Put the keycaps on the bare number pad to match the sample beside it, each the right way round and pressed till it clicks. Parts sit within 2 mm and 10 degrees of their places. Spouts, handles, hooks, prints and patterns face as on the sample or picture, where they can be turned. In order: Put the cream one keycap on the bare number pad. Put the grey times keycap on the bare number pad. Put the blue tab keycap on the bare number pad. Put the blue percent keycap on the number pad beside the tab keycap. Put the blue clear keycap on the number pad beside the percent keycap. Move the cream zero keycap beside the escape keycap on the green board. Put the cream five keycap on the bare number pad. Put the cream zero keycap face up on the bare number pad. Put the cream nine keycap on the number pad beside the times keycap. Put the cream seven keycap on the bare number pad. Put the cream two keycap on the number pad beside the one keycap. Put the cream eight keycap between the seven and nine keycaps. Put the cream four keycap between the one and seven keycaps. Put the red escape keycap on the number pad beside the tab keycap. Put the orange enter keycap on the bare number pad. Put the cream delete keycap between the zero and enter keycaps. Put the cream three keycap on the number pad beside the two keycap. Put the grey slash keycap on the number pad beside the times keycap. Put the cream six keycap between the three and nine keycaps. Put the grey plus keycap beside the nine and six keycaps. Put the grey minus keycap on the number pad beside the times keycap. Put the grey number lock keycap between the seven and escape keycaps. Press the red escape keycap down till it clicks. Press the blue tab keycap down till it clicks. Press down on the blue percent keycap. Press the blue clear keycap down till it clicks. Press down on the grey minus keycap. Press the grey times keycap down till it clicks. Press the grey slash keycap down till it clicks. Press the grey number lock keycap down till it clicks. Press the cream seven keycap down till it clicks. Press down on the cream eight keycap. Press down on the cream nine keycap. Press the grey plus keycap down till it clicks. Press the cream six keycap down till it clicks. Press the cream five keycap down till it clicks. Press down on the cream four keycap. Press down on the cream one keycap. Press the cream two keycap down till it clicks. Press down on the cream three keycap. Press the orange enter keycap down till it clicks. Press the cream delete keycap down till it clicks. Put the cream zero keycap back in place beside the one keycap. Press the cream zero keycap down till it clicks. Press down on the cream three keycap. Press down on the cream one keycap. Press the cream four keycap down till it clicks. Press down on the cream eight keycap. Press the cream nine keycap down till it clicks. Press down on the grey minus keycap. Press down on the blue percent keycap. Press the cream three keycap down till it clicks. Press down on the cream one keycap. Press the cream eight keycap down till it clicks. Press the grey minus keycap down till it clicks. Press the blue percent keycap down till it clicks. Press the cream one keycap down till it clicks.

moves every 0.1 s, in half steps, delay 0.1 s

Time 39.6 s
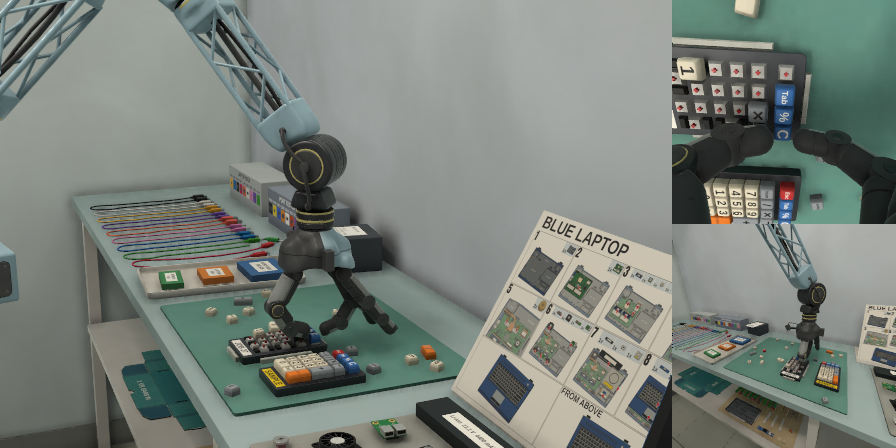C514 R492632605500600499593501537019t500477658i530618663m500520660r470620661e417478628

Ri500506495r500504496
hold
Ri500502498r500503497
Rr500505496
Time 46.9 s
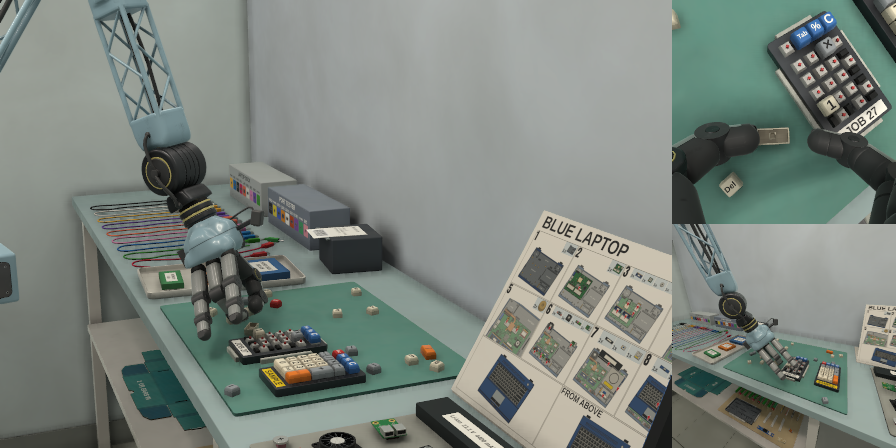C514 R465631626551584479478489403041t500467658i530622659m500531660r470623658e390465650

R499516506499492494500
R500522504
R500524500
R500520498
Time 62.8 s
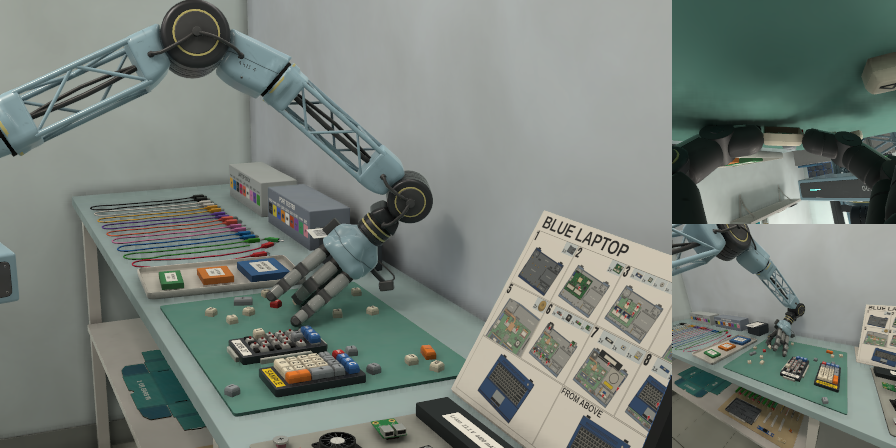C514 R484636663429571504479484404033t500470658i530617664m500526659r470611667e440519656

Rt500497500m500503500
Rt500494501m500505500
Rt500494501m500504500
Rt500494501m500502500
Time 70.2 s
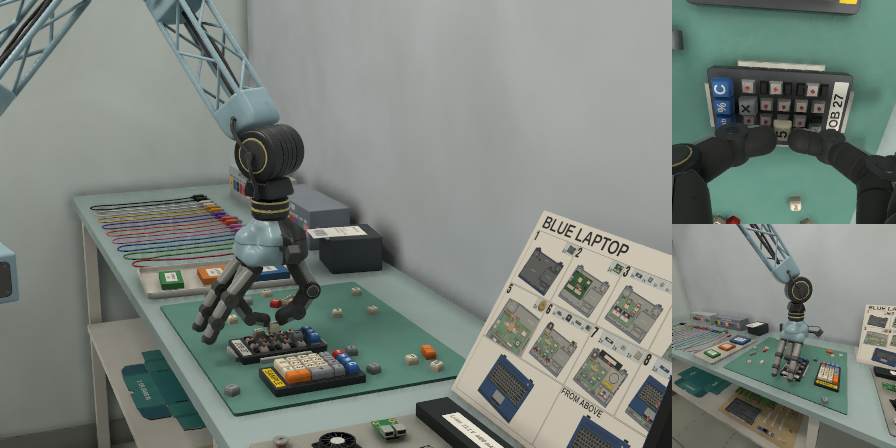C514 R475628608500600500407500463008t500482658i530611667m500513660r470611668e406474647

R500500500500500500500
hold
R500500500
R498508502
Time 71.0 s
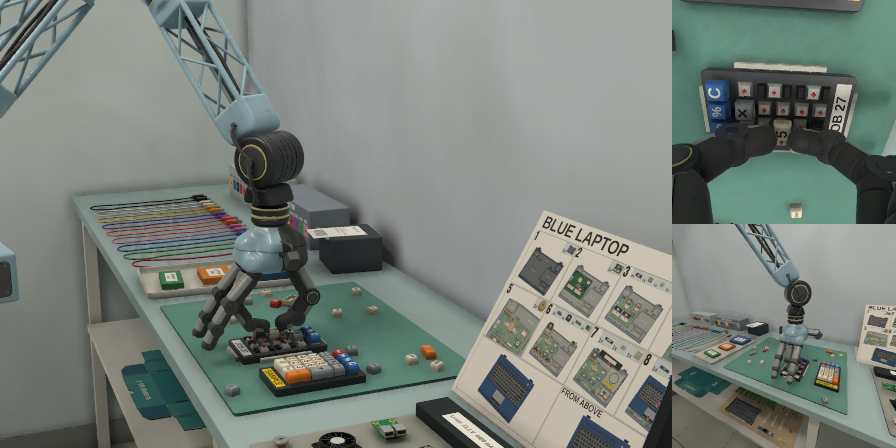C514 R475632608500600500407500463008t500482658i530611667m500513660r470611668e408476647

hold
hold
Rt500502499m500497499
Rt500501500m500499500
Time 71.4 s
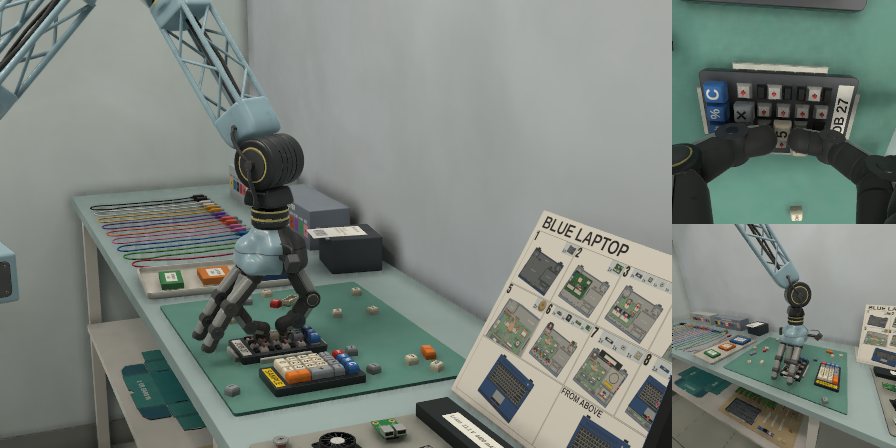C514 R475632608500600500407500463008t500482658i530611667m500513661r470611668e409476647

Rt500499500m500501500
hold
Rt500498500m500502500
Rt500496500i500507496m500505500r500507495
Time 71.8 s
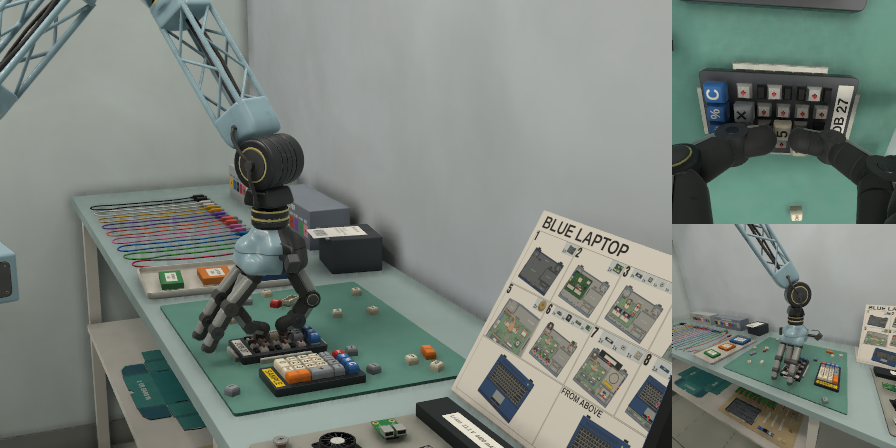C514 R475632608500600500407500463010t500481658i530611667m500514661r470611668e409476647

Rt500493500i500510493m500508500r500510493
Rt500490500i500509493m500510499r500511492
Rt500489501i500505496m500511499r500507494
Rt500491500i500505496m500510500
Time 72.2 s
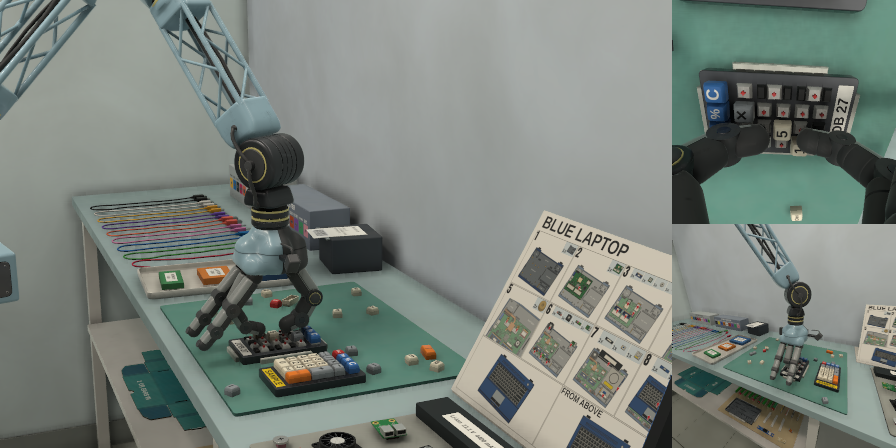C514 R475632608500600500407500463032t500470659i530621661m500526660r470621660e409476647

Rt500495499i500505496r500503497
Rt500497499r500505496
hold
Rr500503497
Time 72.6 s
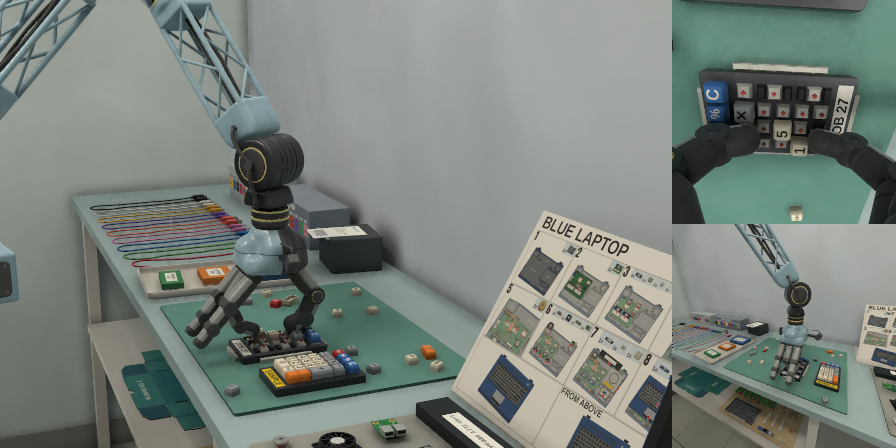C514 R475632608500600500407500463040t500467657i530624658m500531660r470624658e409476647

R500498500
R500492502
R501484506502498502500
R501474524509492505500
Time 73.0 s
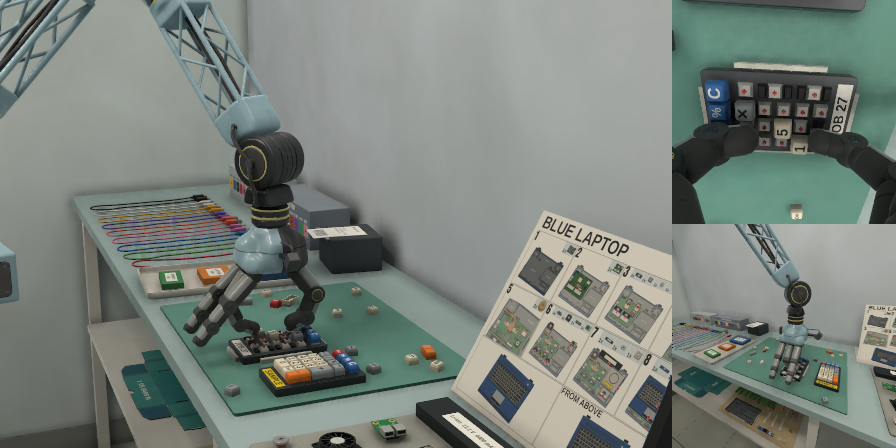C514 R475630609499600500407500462041t500466658i530624657m500531660r470624657e408475647

R505468548515486512500
R509474581525476521500
R514484607531466529500
R516494621534460534500
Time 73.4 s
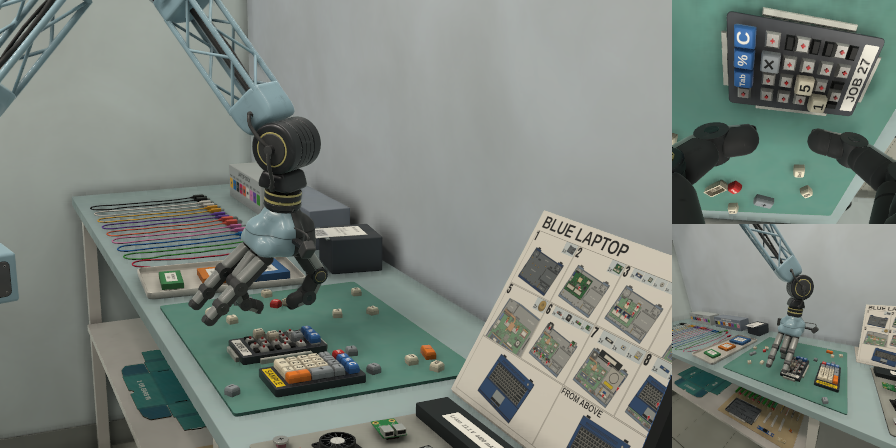C514 R476624627481597516417494444041t500466658i530624657m500531660r470625657e410476646

R516500625535458538500
R515512629533458543500
R514520627531458543500
R513528613526462537500
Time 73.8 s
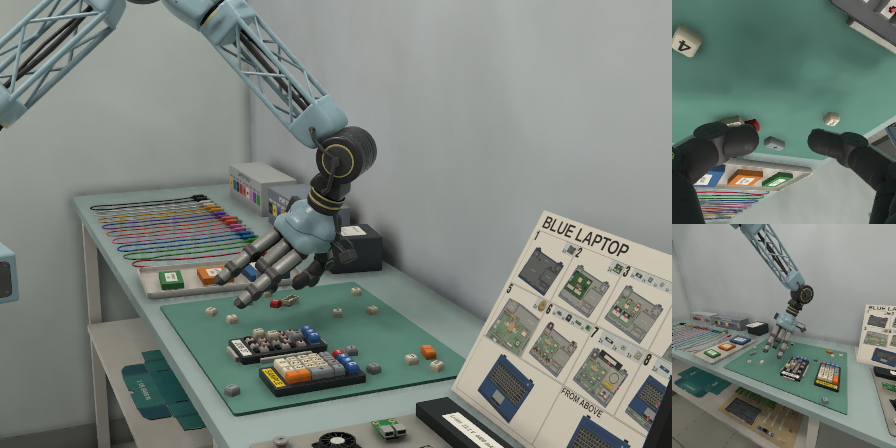C514 R478626651452585524438487423041t500466658i530624657m500531660r470625657e425492649

R510530591520470530500
R507528558512480521500
R501520530507490511500
R499510508
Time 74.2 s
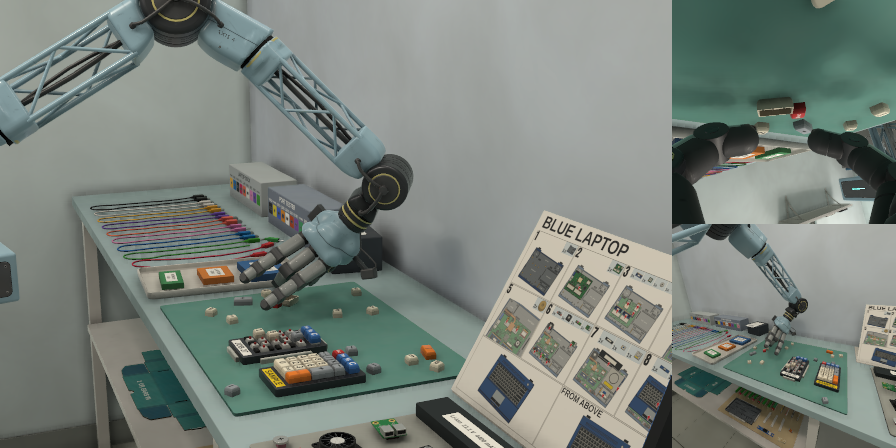C514 R479631664436573522454486412041t500466658i530624657m500531660r470625657e435506653

hold
hold
R500514502
R500528502
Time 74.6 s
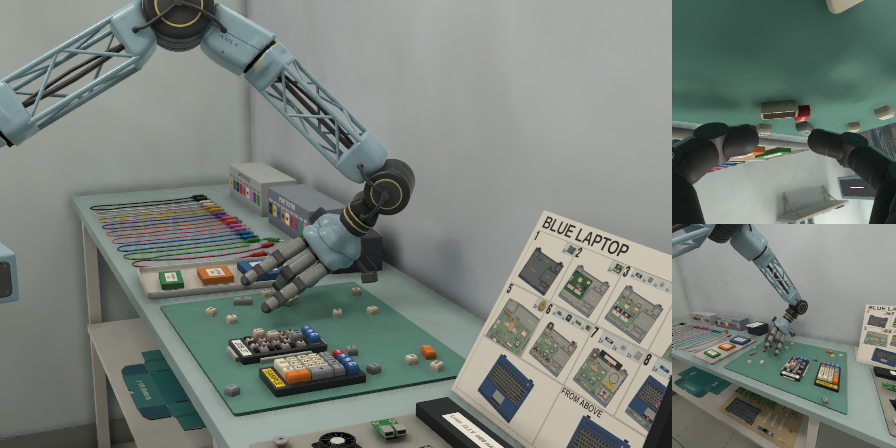C514 R479633664436573523454486413041t500466658i530624657m500531660r470625657e435507652

R500530500
R500520500
R500508500
hold
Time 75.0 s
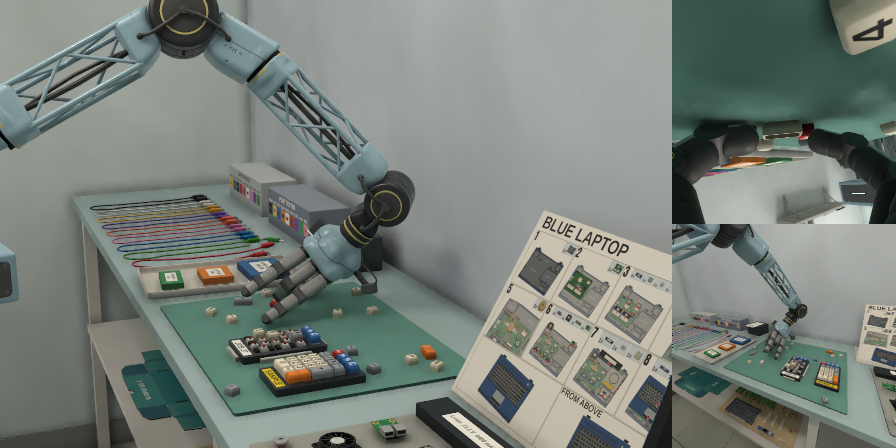C514 R479636664436573523454487412041t500467657i530624657m500531660r470625657e437510653

Rt500500501
hold
Rt500502501m500498500
Rt500505501m500495500
Rm500495500
Rt500505500m500495500
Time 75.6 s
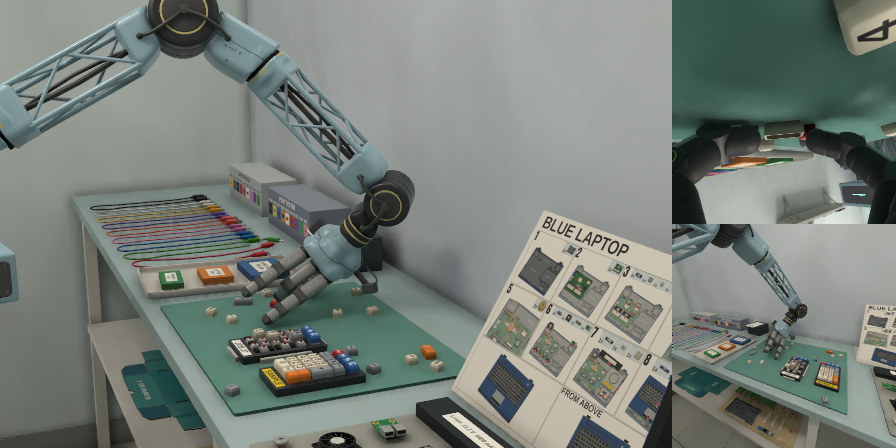C514 R479636665436573523454487412034t500469658i530624657m500527660r470625657e437510653

Rt500504500m500495500
Rm500495500
Rt500503500m500499500
Rt500500499i500499500m500498499r500499501
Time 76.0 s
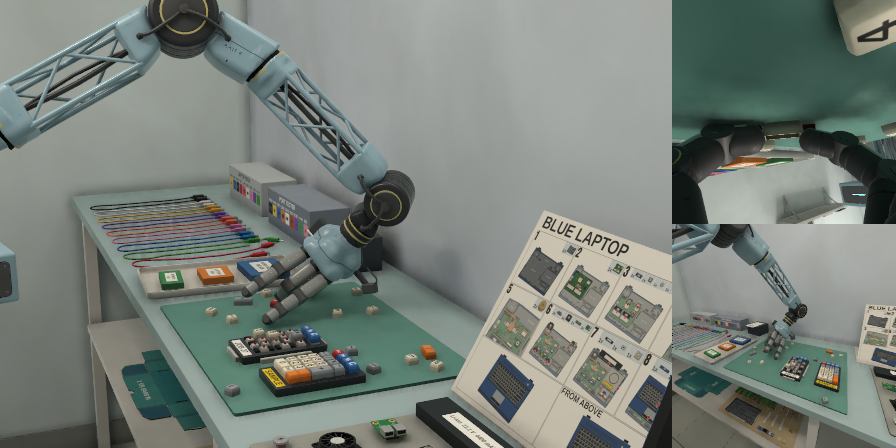C514 R479636665436573523454487412029t500471658i530624657m500523660r470625657e437510653

Ri500496503r500494505
Rt500502499i500493506m500496499r500493506
Rr500492506
Ri500493505r500492506
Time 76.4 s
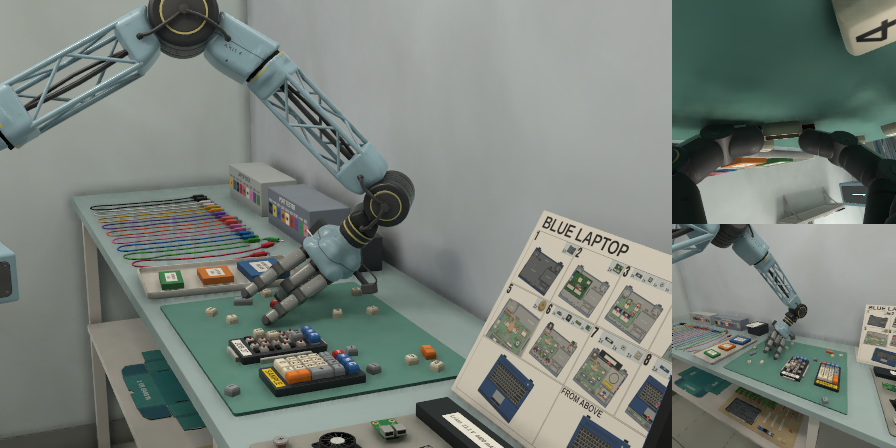C514 R479636664436573523454487412028t500471658i530619662m500523660r470618662e437510653

Ri500494504r500493505
hold
Ri500495504
R500498500
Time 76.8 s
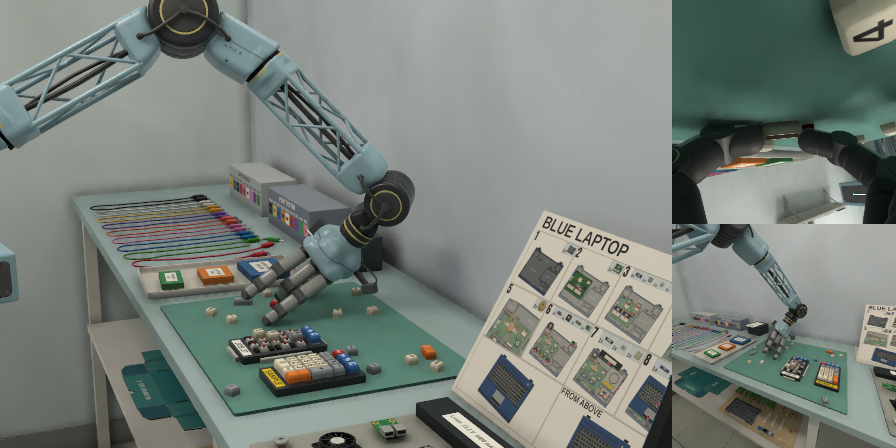C514 R479636664436573523454486413028t500471658i530615665m500522660r470611667e437510653

R500494500
R500492500
R502492500500502498500
R510488499495506491500
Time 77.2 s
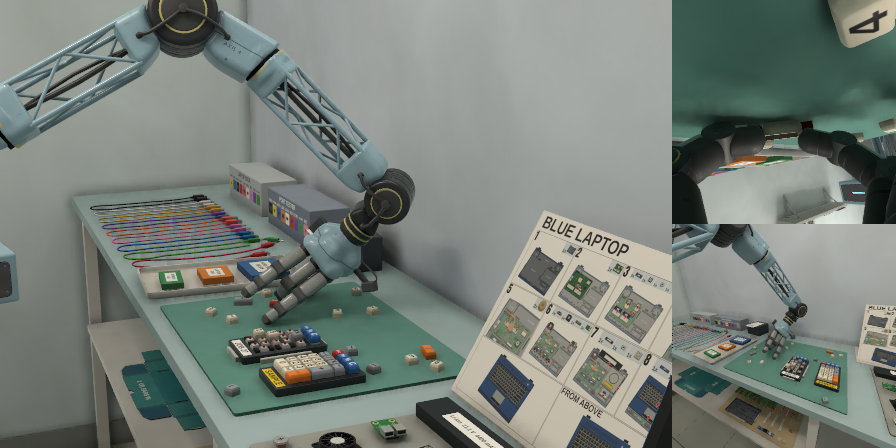C514 R480635664437574523452486413027t500472658i530611668m500522660r470611667e436509653

R518484498488510481500
R530482497476516468500
R544486495465524460500
R550490496459528454500
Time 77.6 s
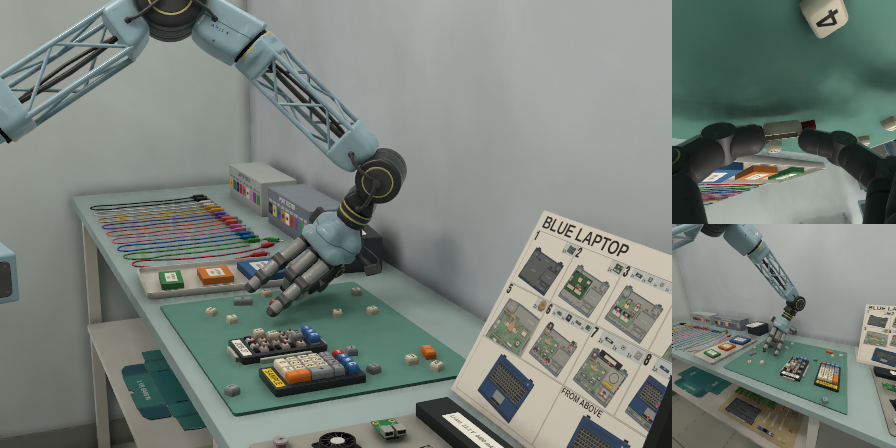C514 R488632663458590515437484424027t500472658i530611668m500522660r470611667e428500658

R554496496454528453500e433462564
R554498496451526455500
R552500496449526459500
R552502498449526461500m500496498r500499501
